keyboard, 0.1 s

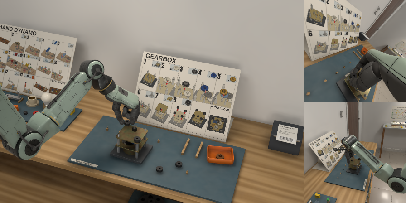R -55 963 1399, 1 100 1, 100 -1 2, 9, tips 19 38 148, 21 77 150, 9 54 76, -14 51 68. Camera 1944, 2 53 85, 100 -4 0

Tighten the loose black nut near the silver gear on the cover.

> d1 e8 x9 thumb 2 -1 1 index 0 0 1 ring 0 1 -1
